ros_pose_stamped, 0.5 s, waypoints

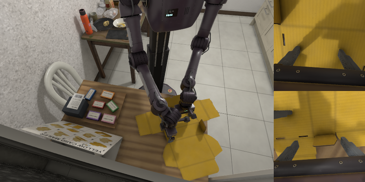R 559 -127 60, 0 0 -100, 100 4 0, 110. L 473 3 16, 11 0 -99, 3 -100 0, 100. Base. Camera 804 -309 906, -55 6 -83, 18 98 -5
right_pose: {position: {x: 0.5588, y: -0.1273, z: 0.0599}, orientation: {x: 0.692, y: 0.722, z: -0.002, w: 0.000}}
right_gripper: {position: 0.1096}
left_pose: {position: {x: 0.4731, y: 0.0033, z: 0.0156}, orientation: {x: -0.998, y: -0.014, z: -0.055, w: 0.001}}
left_gripper: {position: 0.0998}
base: {forward: 0.0000, left: 0.0000, turn_left: 0.000}

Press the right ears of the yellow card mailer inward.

right_pose: {position: {x: 0.5455, y: -0.1280, z: 0.0591}, orientation: {x: 0.690, y: 0.724, z: -0.003, w: -0.001}}
left_pose: {position: {x: 0.4703, y: 0.0057, z: 0.0032}, orientation: {x: -0.999, y: -0.011, z: -0.053, w: 0.004}}
left_gripper: {position: 0.0999}
base: {forward: -0.0001, left: 0.0000, turn_left: 0.000}
